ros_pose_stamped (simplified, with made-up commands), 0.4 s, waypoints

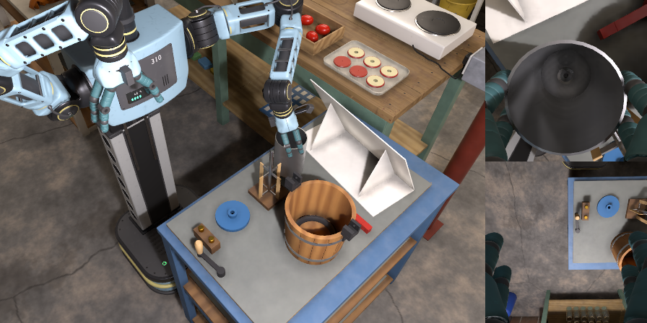R 372 -175 593, 0 0 -100, 0 100 0, 112, tips 19 -66 131, 19 66 131, -19 66 131, -19 -66 131. L 418 307 182, 13 22 -97, 85 -52 0, 93, tips 19 54 132, 19 -55 132, -19 -55 132, -19 55 132. Base. Camera 1019 -422 1199, -48 42 -77, 66 75 0
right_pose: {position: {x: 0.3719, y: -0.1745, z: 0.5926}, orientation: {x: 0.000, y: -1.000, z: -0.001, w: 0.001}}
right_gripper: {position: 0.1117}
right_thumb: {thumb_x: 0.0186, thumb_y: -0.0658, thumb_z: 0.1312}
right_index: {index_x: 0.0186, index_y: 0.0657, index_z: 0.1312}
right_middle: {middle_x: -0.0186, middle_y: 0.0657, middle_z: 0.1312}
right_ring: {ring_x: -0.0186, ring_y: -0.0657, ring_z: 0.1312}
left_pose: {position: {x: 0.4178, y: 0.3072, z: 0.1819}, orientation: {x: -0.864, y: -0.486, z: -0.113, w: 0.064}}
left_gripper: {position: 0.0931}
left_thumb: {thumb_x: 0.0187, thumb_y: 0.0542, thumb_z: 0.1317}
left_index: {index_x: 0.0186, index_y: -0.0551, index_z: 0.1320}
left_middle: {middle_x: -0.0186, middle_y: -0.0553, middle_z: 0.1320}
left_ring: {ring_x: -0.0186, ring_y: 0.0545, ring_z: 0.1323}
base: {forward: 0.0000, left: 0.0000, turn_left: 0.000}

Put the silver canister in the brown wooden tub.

right_pose: {position: {x: 0.3716, y: -0.1748, z: 0.5926}, orientation: {x: 0.000, y: -1.000, z: -0.001, w: 0.000}}
left_pose: {position: {x: 0.4666, y: 0.3149, z: 0.2974}, orientation: {x: -0.926, y: -0.353, z: -0.123, w: 0.047}}
left_gripper: {position: 0.0782}
left_thumb: {thumb_x: 0.0186, thumb_y: 0.0404, thumb_z: 0.1330}
left_index: {index_x: 0.0186, index_y: -0.0318, index_z: 0.1339}
left_middle: {middle_x: -0.0186, middle_y: -0.0318, middle_z: 0.1339}
left_ring: {ring_x: -0.0186, ring_y: 0.0319, ring_z: 0.1341}
base: {forward: -0.0002, left: 0.0000, turn_left: 0.000}
